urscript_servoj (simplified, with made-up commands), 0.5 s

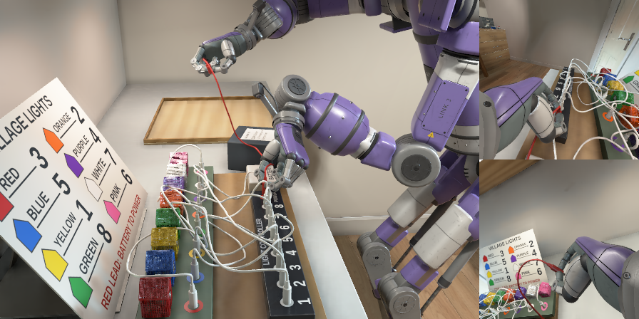R joints 104 48 -86 118 31 -44 126, 563 -10 227, 20 79 -57, 97 -25 0, 0, tips 18 36 105, 19 55 106, 7 45 63, -10 43 56. L joints 35 -1 -18 112 -57 -112 122, 463 256 67, 57 31 -76, 47 -88 -1, 0, tips 18 -35 107, 19 -56 109, 7 -44 63, -10 -43 56. Torso joints 423. Base. Camera 548 1023 465, -5 -91 -40, -100 6 -1
right: servoj([1.8120, 0.8384, -1.4961, 2.0508, 0.5328, -0.7637, 2.1972])
right: rq_move(255)
right: set_thumb([0.018, 0.036, 0.105])
right: set_index([0.019, 0.055, 0.106])
right: set_middle([0.007, 0.045, 0.063])
right: set_ring([-0.010, 0.043, 0.056])
left: servoj([0.6183, -0.0122, -0.3067, 1.9568, -0.9977, -1.9557, 2.1253])
left: rq_move(254)
left: set_thumb([0.018, -0.035, 0.107])
left: set_index([0.019, -0.056, 0.109])
left: set_middle([0.007, -0.044, 0.063])
left: set_ring([-0.010, -0.043, 0.056])
set_torso([0.423])
set_base([0.000, 0.000, 0.0000])

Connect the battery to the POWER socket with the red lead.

right: servoj([1.8126, 0.8374, -1.4962, 2.0490, 0.5342, -0.7632, 2.1963])
right: set_thumb([0.019, 0.050, 0.098])
right: set_index([0.024, 0.038, 0.092])
left: servoj([0.6124, -0.0122, -0.3034, 1.9459, -0.9909, -1.9440, 2.1374])
left: set_thumb([0.021, -0.057, 0.093])
left: set_index([0.023, -0.034, 0.093])
